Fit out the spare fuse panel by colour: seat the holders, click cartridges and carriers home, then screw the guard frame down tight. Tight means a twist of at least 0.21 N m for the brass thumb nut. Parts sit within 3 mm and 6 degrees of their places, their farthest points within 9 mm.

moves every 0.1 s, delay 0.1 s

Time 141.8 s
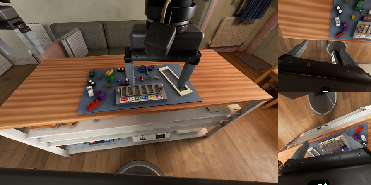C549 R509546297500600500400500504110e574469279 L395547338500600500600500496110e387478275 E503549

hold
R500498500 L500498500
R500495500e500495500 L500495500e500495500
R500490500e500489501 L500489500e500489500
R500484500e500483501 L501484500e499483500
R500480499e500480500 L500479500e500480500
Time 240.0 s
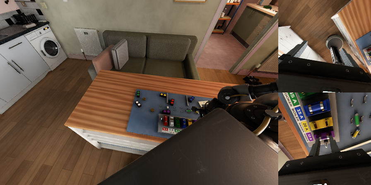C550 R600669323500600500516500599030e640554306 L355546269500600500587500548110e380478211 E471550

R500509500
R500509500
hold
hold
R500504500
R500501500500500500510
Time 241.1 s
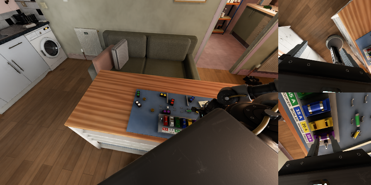C550 R600669323500600500516500599038e640554307 L355546269500600500587500548110e380478211 E471550

R501486502500501500500
R502485505500506500500
R503490507500512500516
R503496509500516500500
R504499510500518500500
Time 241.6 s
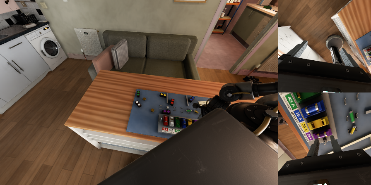C550 R601664325500600500530500595038e641553304 L355546269500600500587500548110e380478211 E471550

R504501510500519500500
R505502510500520500500
R504502510500520500500
R505501510500520500500
R504501510500519500500
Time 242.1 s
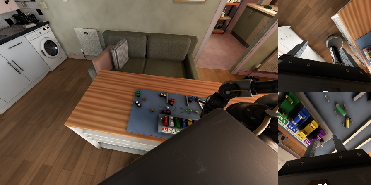C550 R604665331500600500561500579054e641553305 L355546269500600500587500548110e380478211 E471550

R504502510500519500500
R504502510500519500500
R505502510500520500500
R504502510500519500500
R504502510500519500500
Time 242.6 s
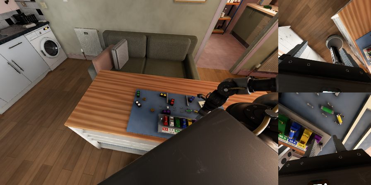C550 R606666335500600500582500557054e640553306 L355546269500600500587500548110e380478211 E471550

R504502510500519500500
R505502510500520500500
R504501510500520500500
R504501509500519500500
R505502510500519500500
